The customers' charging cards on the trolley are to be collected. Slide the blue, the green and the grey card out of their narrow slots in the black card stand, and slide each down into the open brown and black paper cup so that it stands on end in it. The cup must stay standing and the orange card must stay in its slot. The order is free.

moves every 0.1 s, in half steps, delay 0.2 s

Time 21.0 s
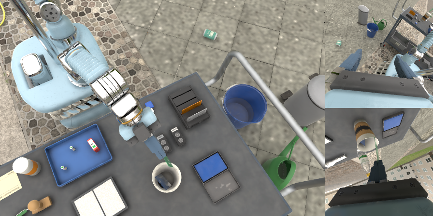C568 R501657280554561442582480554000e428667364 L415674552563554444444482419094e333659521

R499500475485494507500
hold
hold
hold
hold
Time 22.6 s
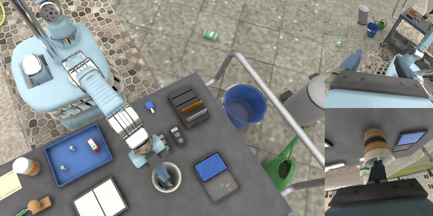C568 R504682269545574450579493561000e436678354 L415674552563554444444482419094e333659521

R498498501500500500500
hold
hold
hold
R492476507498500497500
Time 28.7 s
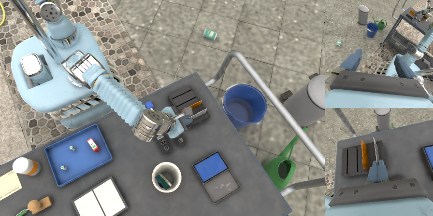C568 R526700321560573532547500412000e437675358 L415675552563554444444482419094e333659521

hold
R497486499
R497474499
R497464499
R497460499497500499500
R492460495485494498500
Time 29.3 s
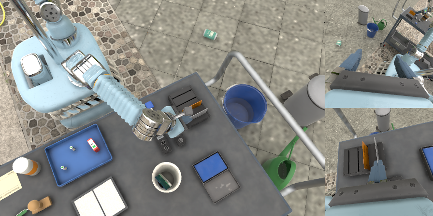C568 R526697321560573532547500412000e437676358 L415674552563554444444482419094e333659521

R488462491472486496500
R483464487465482496500
R481468484463482497500
R480470479461482498500
R480472479461482498500
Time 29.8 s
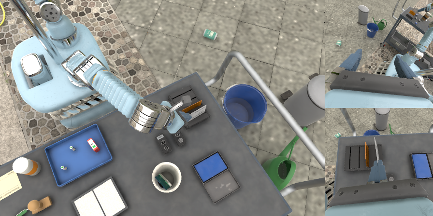C568 R524689319559577523555483418000e439677358 L415675552563554444444482419094e333659521

R479472477461482498500
R477472477462482499500
R476472475463482501500
R477472474462484502500
R477470474462484502500
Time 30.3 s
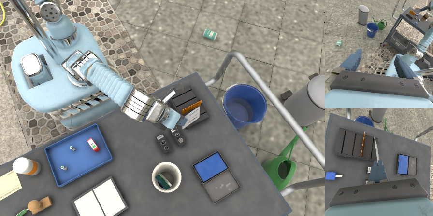C568 R519683314558581506566458437000e437674360 L415675552563554444444482419094e333659521

R476470475462482502500
R475470473463482504500
R476470472464482505500
R478470471464482505500
R476468472462482506500
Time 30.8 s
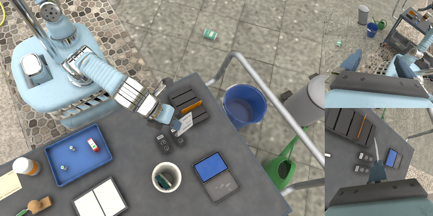C568 R514676307556582488574444464000e434671363 L415675552563554444444482419094e333659521

R475466470462482506500
R478466471463484508500
R479466468463484508500
R480466470463482508500
R480466470462482511500
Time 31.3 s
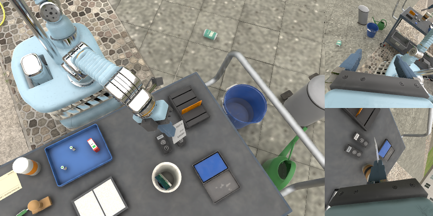C568 R509669300554579471581442495000e432669365 L415674552563554444444482419094e333659521

R482468469463482513500
R483468468465484512500
R483470464465484512500
R485472463463482513500
R486474462463482513500
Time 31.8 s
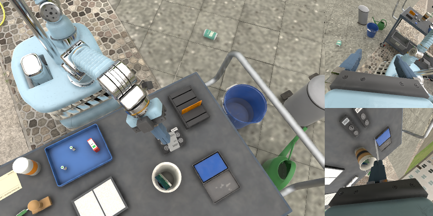C568 R504662292553572455585453525000e431668366 L415675552563554444444482419094e333659521

R488478461464482514500
R489480458466482513500
R493488453467482515500
R495492452467482515500
R497498455470484513500
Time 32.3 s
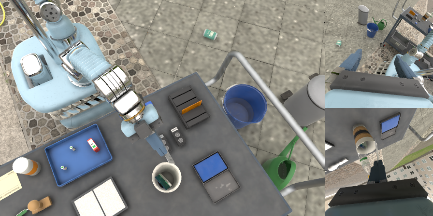C568 R502657282553563443583475549000e430667365 L415675552563554444444482419094e333659521

R496502463476488510500
R497502476487492505500
hold
R499496498500500500500
R498496501
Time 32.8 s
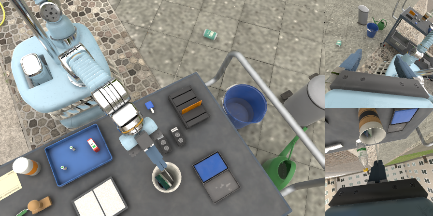C568 R501658273554556437579493561000e429668363 L415674552563554444444482419094e333659521

hold
R499508498501500502500
R501528495506500506500
R504552491512500509500
R505568490516498511500
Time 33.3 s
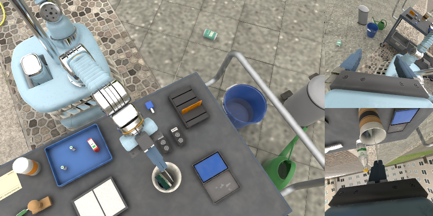C568 R502659273553557437579493561000e429669363 L415674552563554444444482419094e333659521

R507572489517498513500
R507572489517498513500
R505568490516500511500
R504560491513500511500
R501542495510498508500
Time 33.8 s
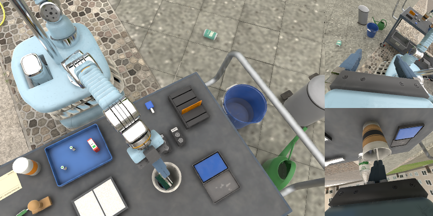C568 R504676270548570446579493561000e434674358 L415674552563554444444482419094e333659521

R501522497
R500506500503500501510
R498498501
hold
hold
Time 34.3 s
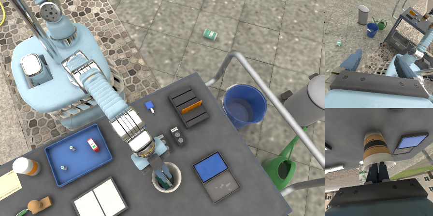C568 R505685269544575451579493561010e437679354 L415674552563554444444482419094e333659521

hold
hold
R492478507496500498500
R487458513495500496516
R479438520492502491500
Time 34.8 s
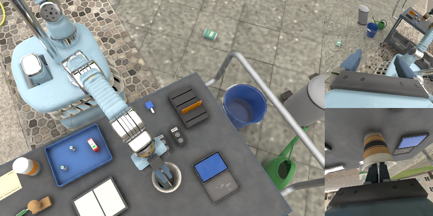C568 R505685269544575451579493561010e437679354 L415674552563554444444482419094e333659521

R478432522495506487540
R473416533496514481540
R470406539497520476540
R467402543496522474540
R466406541497522476500
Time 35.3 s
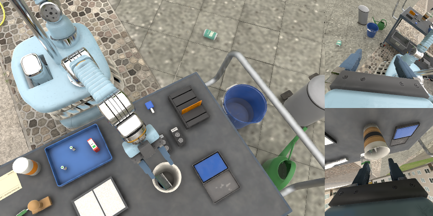C568 R500669275549568445582487556061e431671361 L415674552563554444444482419094e333659521

R470418536499520479500
R476432531501516483500
R485458518500510488500
hold
hold
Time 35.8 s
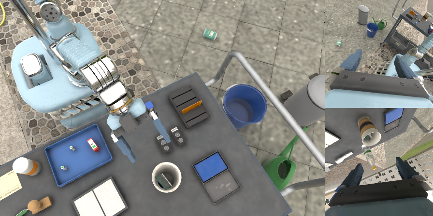C568 R493649284550558436586473543094e423662370 L415675552563554444444482419094e333659521

hold
hold
hold
hold
R500498500
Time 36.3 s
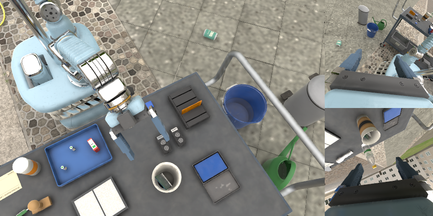C568 R493649284550557435586472542094e422662371 L415675552563554444444482419094e333659521

hold
hold
hold
hold
hold
hold
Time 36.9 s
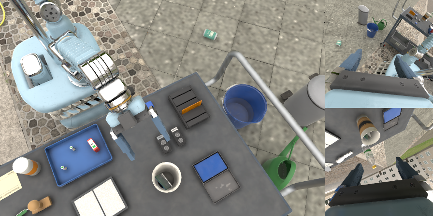C568 R493649284550557435586472542094e422662371 L415675552563554444444482419094e333659521

hold
hold
hold
hold
hold
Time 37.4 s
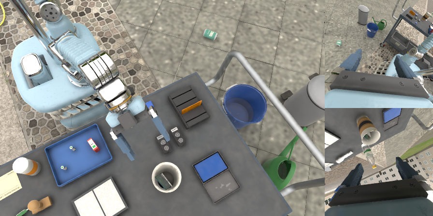C568 R493649284550557435586472542094e422662371 L415675552563554444444482419094e333659521

done
